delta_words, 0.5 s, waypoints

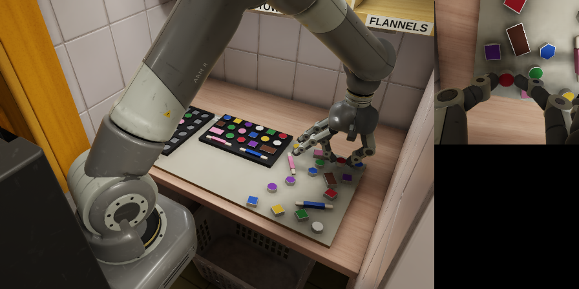R 312 589 662, -1 100 0, -92 -1 40, 22, tips 0 -24 176, 30 117 163, 0 21 179, -30 117 163. Camera 647, -3 63 78, 100 4 0

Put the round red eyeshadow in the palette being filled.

R left 92 up 19 away 22 ccw 1 close 15t500504499i500497502m500494498r500497502
